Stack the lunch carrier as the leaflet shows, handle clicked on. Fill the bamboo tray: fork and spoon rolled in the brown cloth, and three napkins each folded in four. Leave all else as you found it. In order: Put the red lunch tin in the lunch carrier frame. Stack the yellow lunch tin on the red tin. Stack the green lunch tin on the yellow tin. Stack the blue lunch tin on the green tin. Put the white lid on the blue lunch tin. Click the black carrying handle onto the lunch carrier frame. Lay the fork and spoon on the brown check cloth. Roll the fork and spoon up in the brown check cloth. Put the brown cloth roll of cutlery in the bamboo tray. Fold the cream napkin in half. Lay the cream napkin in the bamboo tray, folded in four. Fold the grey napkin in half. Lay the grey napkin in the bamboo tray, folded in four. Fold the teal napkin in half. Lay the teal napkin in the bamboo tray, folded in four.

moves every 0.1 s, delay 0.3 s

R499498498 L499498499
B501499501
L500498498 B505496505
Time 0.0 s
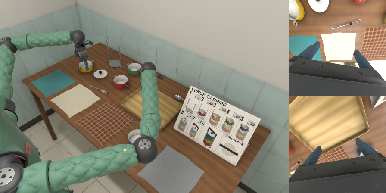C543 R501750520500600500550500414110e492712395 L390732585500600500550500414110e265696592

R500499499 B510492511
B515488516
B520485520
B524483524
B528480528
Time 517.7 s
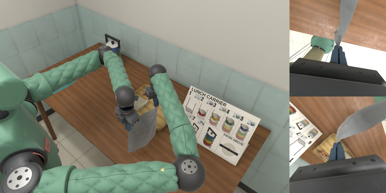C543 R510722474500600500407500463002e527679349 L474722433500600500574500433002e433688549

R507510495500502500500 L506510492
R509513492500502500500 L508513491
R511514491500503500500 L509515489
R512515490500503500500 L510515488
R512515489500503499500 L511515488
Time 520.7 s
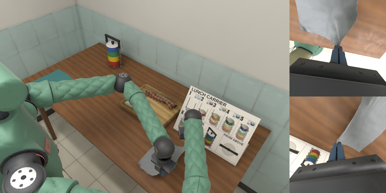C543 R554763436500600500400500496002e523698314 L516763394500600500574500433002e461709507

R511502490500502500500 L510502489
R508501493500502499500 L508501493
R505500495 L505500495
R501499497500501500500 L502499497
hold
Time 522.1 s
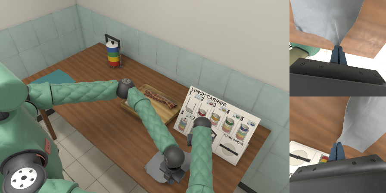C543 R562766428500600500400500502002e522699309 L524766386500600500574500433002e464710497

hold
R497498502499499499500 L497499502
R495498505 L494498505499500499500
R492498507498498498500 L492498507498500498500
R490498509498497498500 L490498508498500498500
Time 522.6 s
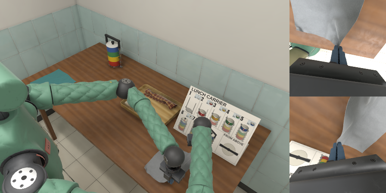C543 R562766428500600500400500502002e522699309 L524766387500600500574500433002e464710498

R488498511497497497500 L488498510498500497500
R487498512497497497500 L487498512497500497500e491505518
R486498513497496496500 L487499513497500497500e490504520
R488499512497496496500 L487500512497500497500
R488501511496497497500e504498520 L488501511496500496500
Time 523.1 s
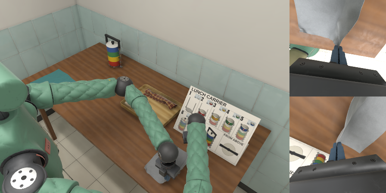C543 R557766433504600496400504497002e523699313 L520766391505600496574494433002e461712504

R489501511495498496500e504498522 L488501510496500496500
R490502510495498495500 L489502510496500496500
R490503510496497496500 L490503510495500495500
R490503509496497496500 L490504509495500495500
R490504509495498495500 L490505509496500495500
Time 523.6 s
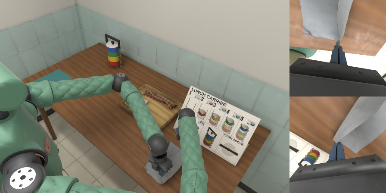C543 R551767440513598488401512490002e525696322 L513767398512599489573484434002e454715518

R491505509495498495500e501515520 L491505509496500495500
R492505508495497496500e500522519 L491506509495500495500
R492507508495497496500e499522517 L491508508495500495500
R492507508495498495500e500516520 L491508507496500495500
R492508507495498496500e500513520 L492508507496500495500
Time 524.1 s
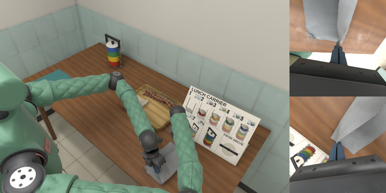C543 R546771444521596481403518484002e526701330 L509770403521596480571471436002e446721528

R492508508495497496500e499514518 L492509507495500495500
R494507507495497496500e499511518 L493509508495500495500
R493510507495497496500e499511519 L492511507496500495500
R493513506496498496500e499511517 L492512506497500496500
R494513505496498496500e498512516 L493512505497500496500
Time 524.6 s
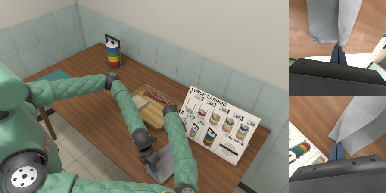C543 R543776448529592473405523477002e526707338 L505776407530591472568459439002e437728536

R495512504496498497500e498512515 L494512505497500497500
R496510504497499498500e498511514 L494510504497500497500
R496508503498499498500 L494508503
R497505502498499498500 L496505503499500499500
hold
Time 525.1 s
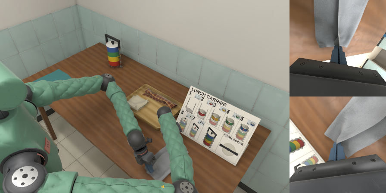C543 R541783451535588467408527472002e525711345 L502783410536587467565451441002e429735541

R499500500
hold
hold
hold
hold
R498498501 L498498500
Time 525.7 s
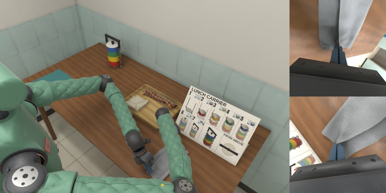C543 R540785451537587466408528471002e525712346 L501785410537587466564450442002e427737542

R498498501500499500500 L498498501
R498498501499498501500 L498498501
R498498501499498501500 L497498501
R498498501 L497498502
R498498501499498500500
R497497501499498501500 L498498501
R497497501499498501500 L497498501
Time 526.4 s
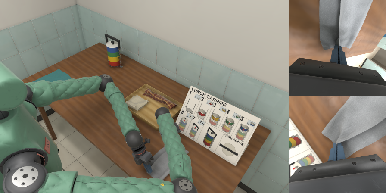C543 R540785452537587466409527469002e525712347 L500784411537587466564450442002e427737542

R498498501499498501500 L497499501
R498499501499498501500 L498500501
R497499501499498500500 L498500502
R497499502500498500500 L498500501
R497500503 L497500501
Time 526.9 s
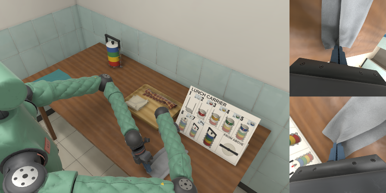C543 R539784452537587466410525465002e525712347 L500784411537587466564450442002e426737543

R497500502499499501500 Le499499501
R497500501
hold
hold
hold
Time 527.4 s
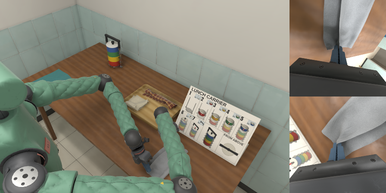C543 R538785453537587466410523462002e525712348 L499785412537587466564450442002e426737544

R499498500500500500518 L499499500500500499518
hold
hold
hold
hold
hold
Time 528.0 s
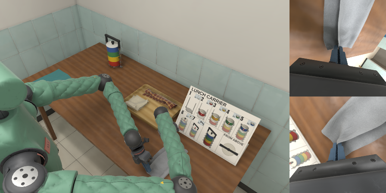C543 R538785453537587466410523462020e525712349 L499785412537586466564450442020e425737544

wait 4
R497495502501499500500 L498497500
R496491503501498501500 L497495501500500501500
R495487504501498502500 L497493502
R493484505501498503500 L496491502501500501500
R494484505500496504500 L495490503502500501500
R495484504500494505500e501493503 L495488503502500501500
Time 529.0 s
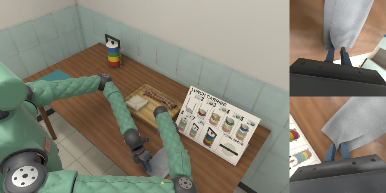C543 R537783454536587468411522461020e525711348 L499784412537587466564450442020e425736544

R498487502501493505500 L495489504501500502500
R500490500501492504500 L494489503501500502500
R501494499500492504500 L495490503502501501500
R501493499500492505500 L496491503502502501500e503489502
R500493499500492505500 L496492503503503502500
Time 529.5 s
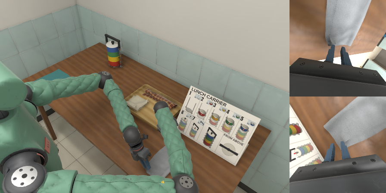C543 R535776456532591472414516452020e526707346 L496779414534589469566453441020e426732546

R500493499500492504500 L495493503503503501500
R501493499500492504500 L495494503503503501500
R501493499501492505500 L496495504503503501500
R500493499501492505500 L496495503502503501500
R500493498500492504500 L496494503502503502500
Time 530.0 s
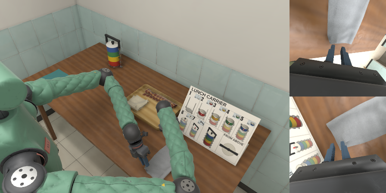C543 R536773456528593477421509439020e526705343 L494775416531591471564458436020e428726547

R500493499500492504500e500498499 L496494503503503502500
R500493499500492505500e500498499 L496494503503503501500
R500493499500492505500e500499499 L496494503503503501500
R500493498500492504500e500500498 L496495504503503501500
R501492498501492504500e500500498 L496494504503504501500
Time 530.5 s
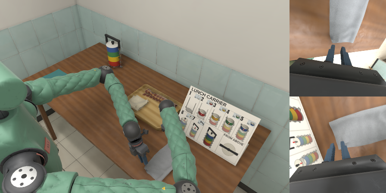C543 R537770455523596482431503428020e526703339 L493773418527593474561463430020e429721547

R500493499501492505500e500501498 L496494503502503501500
R500494499500492504500e500501501 L496494503502503501500
R501495499500492503500e500501501 L495494504503503501500
R501496498500491503500 L495494504503503501500
R501497497500491502500 L496494503503503501500
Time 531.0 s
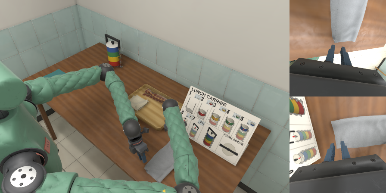C543 R538767454517598486443498418020e526702336 L491770420524594477557468425020e430718548

R502498497500491501500 L497494503503503501500
R502498497500491501500 L496495504503503501500
R502498497499491501500 L496496504502504501500
R501498498499490501500 L497496504501504501500
R501498498500490501500 L498497504501504501500
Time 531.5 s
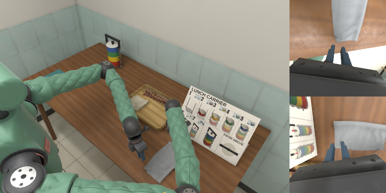C543 R539766453515598488458496409020e526701333 L490768421521596482553473420020e431713548

R502498497500491501503 L498497504502504500500
R502498497500491501500 L498498504502504500500
R502498497500491501500 L498498505501504500503
R501498497500491501500e500500500 L499498505501504500500
R501498498500491501500 L499498505501504500500
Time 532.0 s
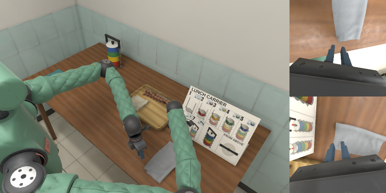C543 R541766451515598490475494403023e526701330 L489767424518597483547476415020e431711549

R502498498500491501500 L498499505501504501500
R501498497499491501500 L498499505501504501500
R500498498 L499498503501502500500
hold
R499499501500500500500
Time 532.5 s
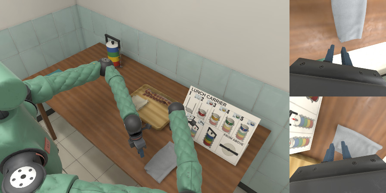C543 R542766450514599493491494401023e526700328 L489767426516597484541478412023e430710550

hold
R499498500500499500500
R500498499500496501500 L498499502500502500500
R501498498500493501500 L498499504501504500500
R501498497500491501500 L499498505502504500500
R501498497500490501500 L499498505501504500500
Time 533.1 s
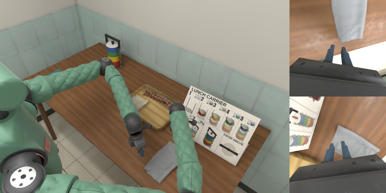C543 R543766449514599493497493400023e526699327 L489767427516597484539479410023e430709550

R502498497500491501500e500500500 L498498504501504500500
R502498497500491501503 L498498504501504500500
R502498497500491501500 L499498504501504500500e499496502
R501499497499491501500 L499499505501504500500
R501498497499491501500 L498498505502504500500
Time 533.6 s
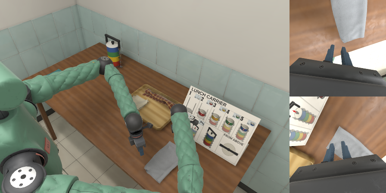C543 R544766447513599495512493401023e525699325 L489766429515598485533481407023e429708551

R501498497500490502500 L498498505502504501503
R501498497500490502500 L499498504501504501500
R501498497500491501500 L499498504501505500500
R501498498500491501500 L498498505501505500500
R502498497500491501500 L498498505501504500500
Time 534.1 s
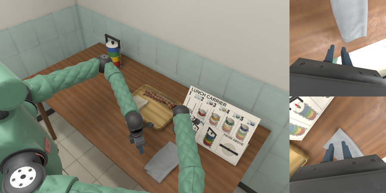C543 R546765445510599497532494406026e525699322 L488766431512598487525484404024e428705552

R502498497500491501500e500500502 L499498505501504500500
R501498497500491501500 L499498505501504500500
R501498498500491501500 L498498505501504500500
R501499497499491501500 L498499505501504500500
R502498497499491501500 L499498505502504500500
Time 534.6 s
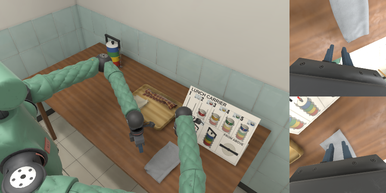C543 R547765444509600498547494412026e525698320 L488766434511599488517486403026e427704553

R502498497500491501500 L499498504502504500500
R501498497500491501500 L498498504501504500500
R501498497500490501503 L498499505501504500503
R501498497500490501500 L498499505501504500500
R502498497500491501500 L498498504501504501500
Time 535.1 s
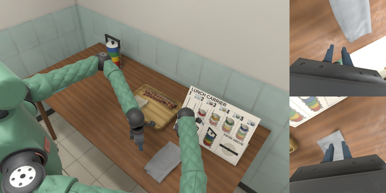C543 R549765442507600499563495422026e524698318 L488766436510599490509489401026e427702554

R502498497499491501500 L498498504501504501500
R501498497499491501500e501500504 L499498505501504500500
R501498498500491501500 L499498505501504500500
R501497497500491501500 L498498505502504500500
R501498497500491502500 L499498505502504500500
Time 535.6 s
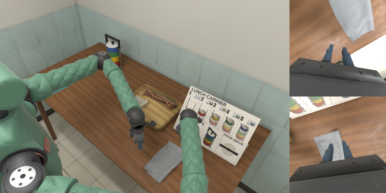C543 R550765440505600500575496434029e524698316 L488766438508599490502490400029e426701555

R501499497500491501500 L499498504501504500500
R501499497500491501500 L499498505501504500500
R501498497500491501500 L498498505501504500500
R501498497499492501500 L498498504501504500500
R501498498499493501500 L498498503501503500500
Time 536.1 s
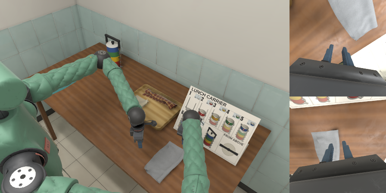C543 R552765438502600500585498448029e524697315 L488765441507599492495493400029e425700556

R501498499500495501500 L499499503501502500500
R500498499500496500500 L499499502500502500500
R499498499 L499498501500501500500
hold
hold
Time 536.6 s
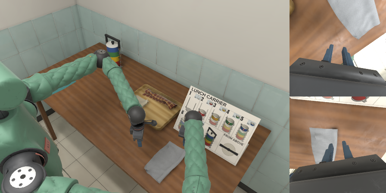C543 R553765437500600500592500461029e524697314 L488765443507600494488495401029e424699556

hold
R498499500500499500500 L500500500500501500500
R497499499500497500500 L501501500
R496500498500495500500e501500504 L502501500500502500500
R496500497501494500503 L503501501500503499503
R495500497501493500500 L504501501500504499500
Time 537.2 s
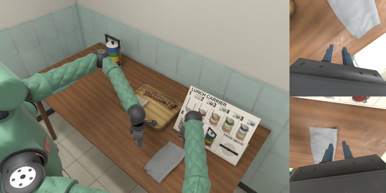C543 R553765437500600500593500463029e524697314 L488765443506600494486495401029e425699556

R494500497501491500500 L504502500500504500500e504501496
R494501497500491500500 L505503499500505500500
R495502496500491501500 L505503500500505499500
R494502496501490501500 L505503500501505499500
R494501496501490500500 L506502500501504499500
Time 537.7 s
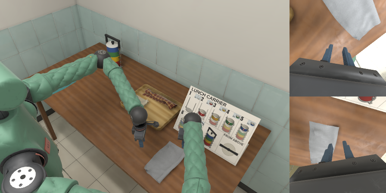C543 R551766435500600501597501477032e523697311 L491767443506600494480495402032e426699555

R494500495500491500500 L506502500500504499500
R494501496500491500500 L505503500500505499500
R494501496501491500500 L505503500500505500500
R494501496501491500500 L505502500500504500500
R495501496501491500500 L505502500500504499500
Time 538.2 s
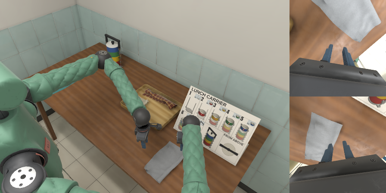C543 R548767432498600502600502494032e522698308 L495769443507600494471496404032e427700554

R494501496501491500503 L505503500500505499503
R494500496500491500500 L506503500500505499500
R494501496500490501500 L506502500500505499500
R494501496501490501500 L505502500500504499500
R494501496501491500500e500501500 L505502500501504499500
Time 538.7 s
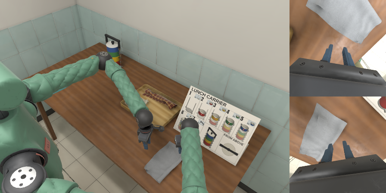C543 R546769430498600504599502512035e521699305 L498772443507600493463496407035e429701553

R494501496500491500500 L505502500501505500500
R494501496500491500500 L505502500500505500500
R495501497501491500500 L506503500500504499500
R495501497501491500500 L506503500500504499500
R494501496501491500500 L505504499500505499500
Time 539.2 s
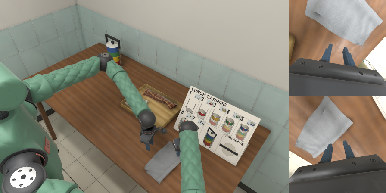C543 R543770428496600504595502530035e520699302 L502773443507600493455497411035e430702551

R494501495501491500500 L505504499500505499500
R493503496500491500500 L505505499500505499500e505502495
R492505497500490500500 L505505499500505500500
R492507498501490500500 L505506499501504500500
R491509497501491500500 L505506498501504499500
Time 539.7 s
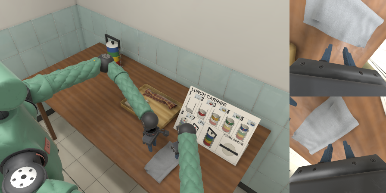C543 R541772425496600505590502544035e519700300 L505776442508599493448498415035e431703550

R491510497500491500500 L505506497500505499500
R490511497500491500500 L505507498500505499500
R490511498500491500500e501505505 L505508498500504500500
R490511498500491499500 L505507498500504500500
R492509498500492499500 L504506498501504499500
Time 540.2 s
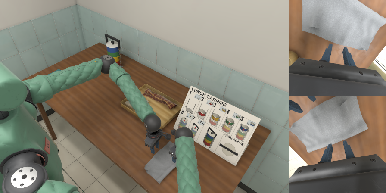C543 R537777424494600505579502561035e518703298 L509780441508599493439499420035e434704547

R493507498500493500500 L503505498501504499500
R494505498500495500500 L502503498
R495504499500497500500 L501502499500501500500
R497501500501498500500 L500500500500501500500
L500499501
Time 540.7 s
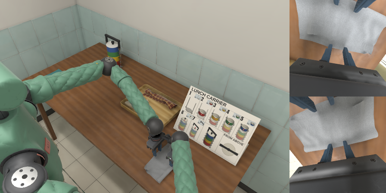C543 R533783422494600504569501572035e518704297 L512785440508599493434500425035e436706544

hold
hold
hold
R499502500 L498501500
R499506500 L498505500
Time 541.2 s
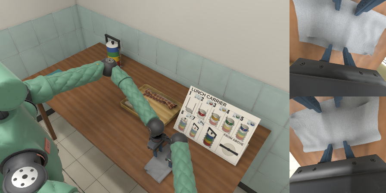C543 R532784422494600505567500574035e518705297 L513785439508599493433500426035e436706544

R499508500 L499506501
R499508500 L499505501
R499504500 L499503500
R499500500
hold
hold
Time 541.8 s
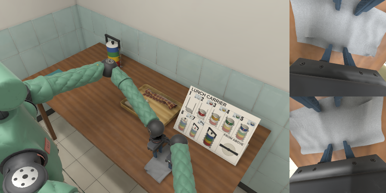C543 R532789422494600505567501574035e518706297 L513788440508599493433500426035e436708544

R499499500
R499500500 L498500501
R499501500 L499501501
R499502501 L499502500
R499502501 L499502500
L499502500
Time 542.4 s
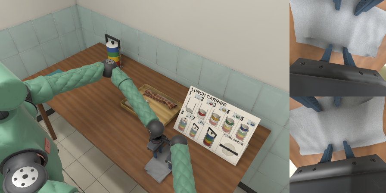C543 R532789422494600505567501574035e518707297 L512789440508599493433500426035e436708544

hold
hold
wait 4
L499502500499500500500
L499501500
R498501500
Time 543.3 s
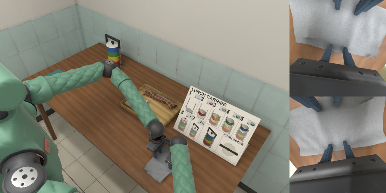C543 R532789422494600505567500574035e518707297 L513789440508599493433500426035e436709544

hold
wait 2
R499501500499500500496 L499502500500500500496
hold
L499501500
R498502500
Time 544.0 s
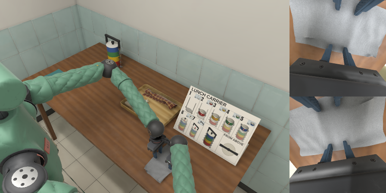C543 R532789422494600505567500574035e518707297 L513789440507599493433500426035e436709544

R498502500500500500496 L499502500499500500496
hold
R498501500500500501497 L498502500500500500497
hold
R498502500
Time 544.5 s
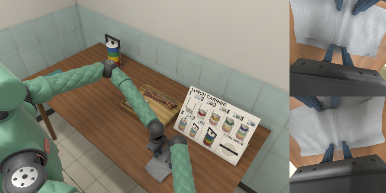C543 R532789422495600504567500574027e518707297 L513789440507599493433499426027e436709544

hold
R498502500500500500496 L499501500499500500496
R498501500
L499502500
hold
R498502500499500500496 L498502500500500500496
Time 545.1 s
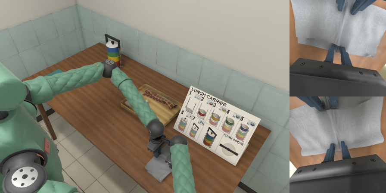C543 R532789422495600505567500574021e518707297 L513789439507599492433499426021e436709544

hold
R498502500500500500497 L499502501500500500497
hold
hold
R499501500
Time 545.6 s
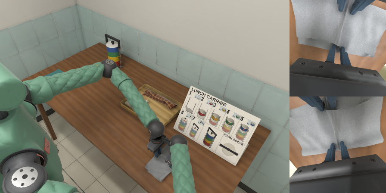C543 R532789422495600504567500574015e518707297 L513789439507599493433500426014e436709544

R499502500500500501496 L498502500500500500496
hold
R498502500500500500497
R498501500
R498501500499500500497 L499501500500500500497
R498502500
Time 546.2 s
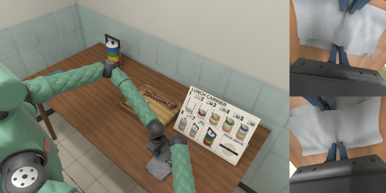C543 R532789422495600505567500574008e518707297 L513789439507599493433500426010e436709544

R498502500500500501506 L499502501499500500504
hold
R498501500
hold
R498502500
